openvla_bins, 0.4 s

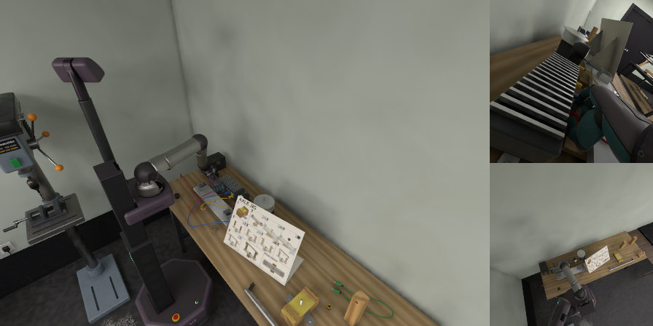R -165 202 1823, 27 82 51, 56 29 -77, 0, tips 16 37 105, 18 58 107, 6 45 63, -10 43 56, -22 42 51. Base. Camera 1229, -3 -82 -57

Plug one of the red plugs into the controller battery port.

131 124 127 129 128 128 0 128 128 128 128 128 128 128 128 128 128 128 128 128 128 128 128 128 128
